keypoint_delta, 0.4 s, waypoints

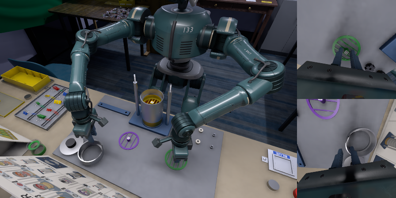R -246 600 390, 0 100 0, -11 0 -99, 23. L 100 638 319, 0 100 0, 1 0 100, 24. Base. Camera 672, -1 70 71, 100 2 0

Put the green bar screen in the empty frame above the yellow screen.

R500500499501500501501500501 L500508500500500495500500505 B500500500
